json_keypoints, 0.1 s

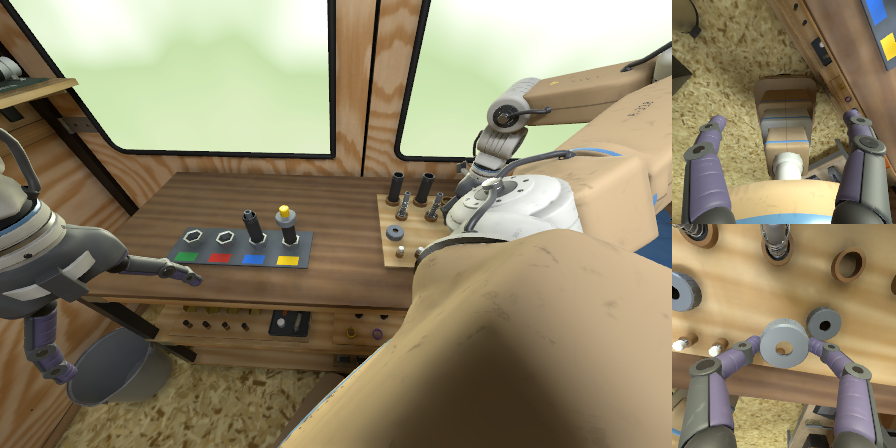R 82 -639 98, -1 -1 -100, -72 -70 1, 46, tips 0 -32 146, 0 31 146. L 347 -2 253, 0 0 -100, 0 -100 0, 126, tips 0 75 146, 0 -74 147. Base. Head -52 45. Camera 76 -68 541, 43 -55 -71, -79 -62 0
{"right": {"points": [83.1, -637.5, 218.4, 106.0, -615.9, 98.0, 58.6, -662.3, 98.9], "thumb": [0.0, -31.5, 145.7], "index": [0.0, 31.3, 146.4]}, "left": {"points": [346.9, -2.2, 372.9, 346.7, -75.0, 252.7, 346.7, 71.1, 253.0], "thumb": [0.0, 74.6, 146.0], "index": [0.0, -74.0, 146.6]}, "base": [0.0, 0.0, 0.000], "head": [-0.907, 0.786]}

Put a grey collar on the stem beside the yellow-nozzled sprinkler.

{"right": {"points": [123.5, -602.8, 230.8, 139.2, -583.3, 110.6, 107.8, -623.9, 110.9], "thumb": [0.0, -14.2, 141.0], "index": [0.0, 5.5, 139.2]}, "left": {"points": [346.9, -1.9, 372.9, 346.6, -74.9, 252.9, 346.6, 71.2, 252.9]}}
